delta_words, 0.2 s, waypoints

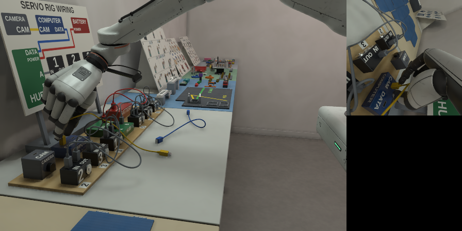R -300 267 771, -48 88 7, -21 -3 -98, 3, tips 30 46 177, 30 87 178, 8 53 98, -14 52 85, -30 52 79. Base. Camera 344, 0 28 96, 100 -1 0

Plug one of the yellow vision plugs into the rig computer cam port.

R right 2 up 13 close 1t500500500i500501501m500500500r500499501l501500500
